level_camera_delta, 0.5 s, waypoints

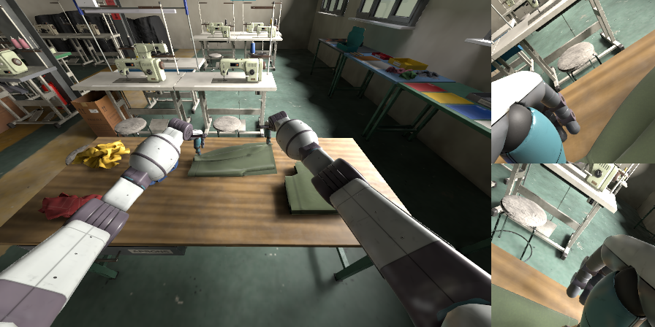R 142 633 862, 0 99 11, 1 -11 99, 40, tips 22 28 153, 30 88 155, 6 89 154. L -270 626 748, 0 100 3, 0 3 -100, 40, tips 21 -28 153, 30 -88 154, 6 -88 155. Base. Head 0 45. Camera 1472, 0 71 71, 100 0 0

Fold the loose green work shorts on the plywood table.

R500499510506500500501t500500500i500500499m500501500 L500498510506500500500t500500500i500500500m500500500 B500500500
